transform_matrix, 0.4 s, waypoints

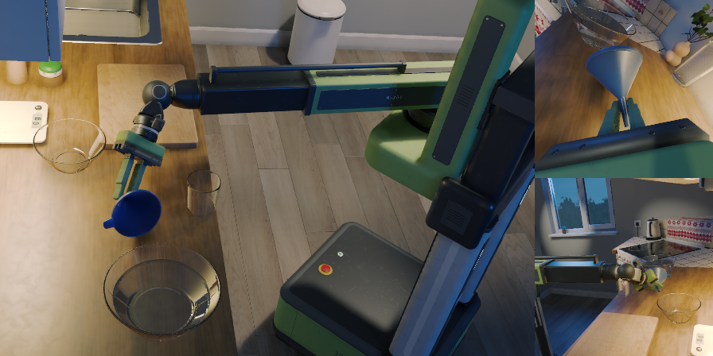R 452 787 53, -31 76 -57, 50 64 58, 18. Camera -411 1696 1265, 36 -66 -66, -80 -58 14
matrix: -0.807 0.500 -0.314 0.452 0.103 0.643 0.759 0.787 0.581 0.580 -0.571 0.053; gripper: 0.018

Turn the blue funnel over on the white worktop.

matrix: -0.630 0.605 -0.487 0.439 0.241 0.749 0.617 0.769 0.738 0.271 -0.618 0.040; gripper: 0.015
